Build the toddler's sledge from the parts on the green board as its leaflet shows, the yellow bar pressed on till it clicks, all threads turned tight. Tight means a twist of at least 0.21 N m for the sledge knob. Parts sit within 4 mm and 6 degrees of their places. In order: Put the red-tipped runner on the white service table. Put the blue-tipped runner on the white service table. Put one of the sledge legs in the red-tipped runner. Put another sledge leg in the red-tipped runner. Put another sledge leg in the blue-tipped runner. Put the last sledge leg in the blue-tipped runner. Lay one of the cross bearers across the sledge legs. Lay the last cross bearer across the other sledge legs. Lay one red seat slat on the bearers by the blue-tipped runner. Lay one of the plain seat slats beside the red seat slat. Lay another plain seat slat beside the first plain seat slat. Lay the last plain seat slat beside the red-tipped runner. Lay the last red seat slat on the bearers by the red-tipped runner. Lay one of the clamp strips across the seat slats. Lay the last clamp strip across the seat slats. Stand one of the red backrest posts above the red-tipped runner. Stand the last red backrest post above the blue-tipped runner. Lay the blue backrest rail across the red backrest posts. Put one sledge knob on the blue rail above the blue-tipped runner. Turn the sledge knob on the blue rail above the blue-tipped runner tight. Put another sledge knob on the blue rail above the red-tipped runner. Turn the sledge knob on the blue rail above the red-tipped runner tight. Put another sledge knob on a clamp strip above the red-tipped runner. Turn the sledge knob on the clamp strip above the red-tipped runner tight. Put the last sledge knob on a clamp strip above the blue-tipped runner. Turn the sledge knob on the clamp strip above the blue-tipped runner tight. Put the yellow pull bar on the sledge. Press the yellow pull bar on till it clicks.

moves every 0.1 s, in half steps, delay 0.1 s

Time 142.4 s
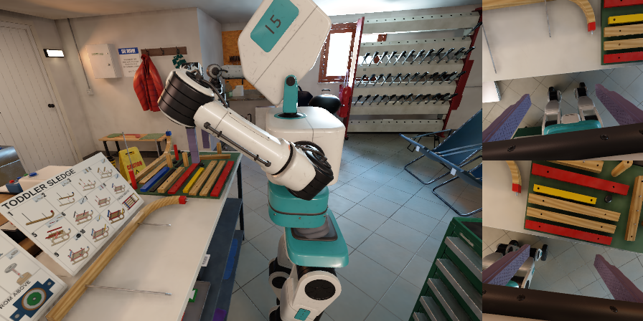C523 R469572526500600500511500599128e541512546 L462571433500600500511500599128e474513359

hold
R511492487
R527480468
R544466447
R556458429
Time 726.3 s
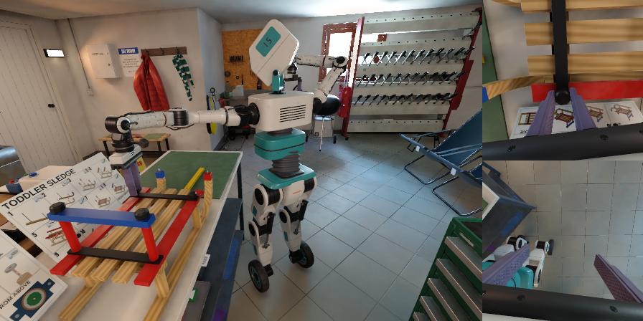C523 R587561654500600500589500546128e652506619 L395609434500600500485500401029e426552502

L498504501500606500500
L500504500500606500500
L500504500500606500500
L500504500500604500500
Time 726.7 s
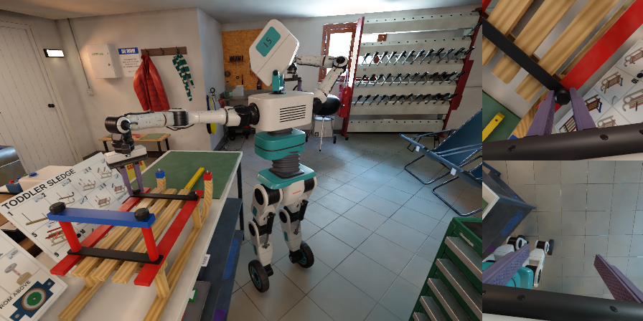C523 R587561654500600500589500546128e652507619 L394609434500600500418500442029e426552502

L500504500500604500500
L500504500500606500500
L500504500500606500500
L500504500500606500500
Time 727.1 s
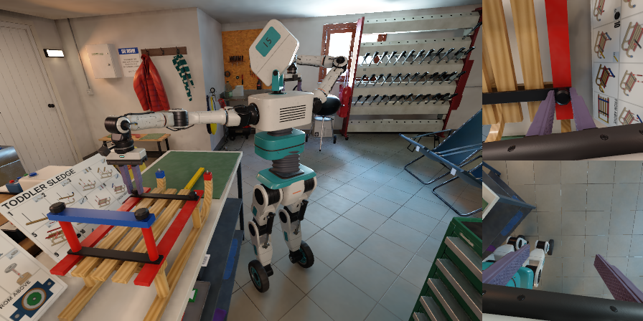C523 R587561654500600500589500546128e652507619 L394609434500600500402500519029e426553501

L500504500500604500500e500492506
L501504502500604500500
L500504500500606500500
L502504499500606500500
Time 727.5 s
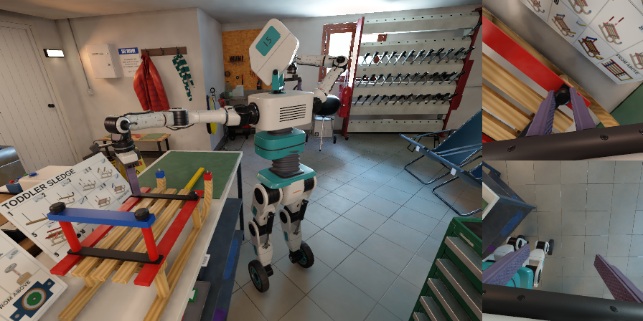C523 R587561654500600500589500546128e652506619 L394609434500600500445500584029e426552501

L502504499500604500500
L502504499500604500500
L502504499500606500500
L502504499500606500500
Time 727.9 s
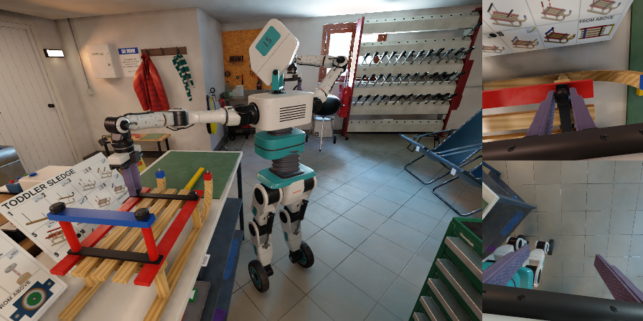C523 R587561654500600500589500546128e652506619 L394609435500600500523500597029e426552501

L502504499500604500500
L502504499500604500500
L502504499500606500500
L501504497500606500500
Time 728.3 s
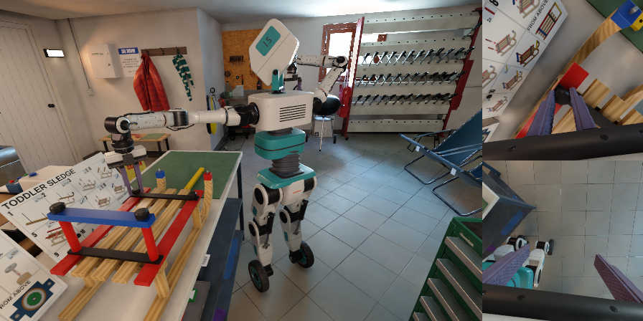C523 R587561654500600500589500546128e652506619 L394609435500600500586500551029e426553502

L501504497500598500500
L501504497500560500500
L499504498500520500500
hold
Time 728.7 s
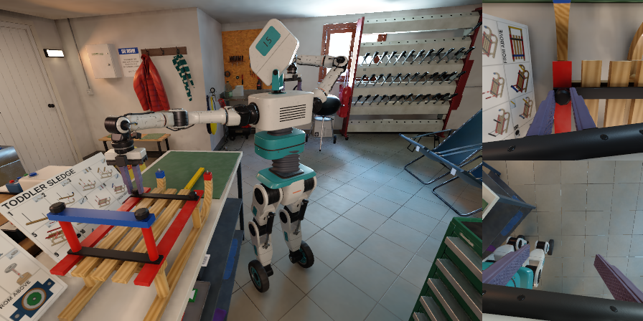C523 R587561654500600500589500546128e652506619 L394609435500600500600500497029e426553502

hold
L500500500
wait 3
L499502498500500500510
hold
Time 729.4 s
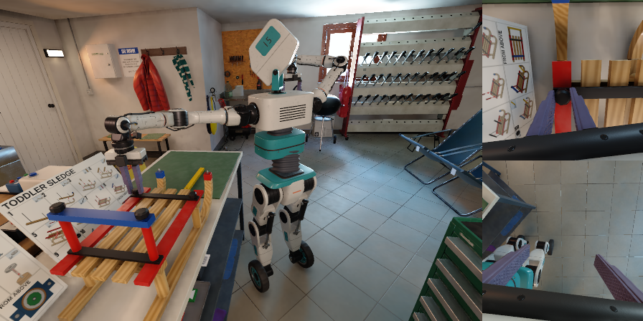C523 R587561654500600500589500546128e652506619 L394609435500600500600500496029e426553502

hold
hold
hold
hold
hold
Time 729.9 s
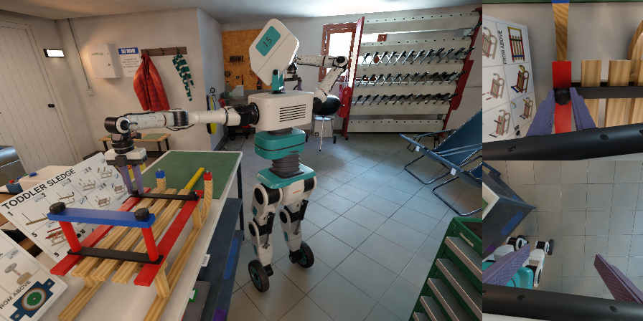C523 R587561654500600500589500546128e652506619 L394609435500600500600500497032e426553502

hold
L501498502500482500500
L500500500500440500500
L500502500500406500500
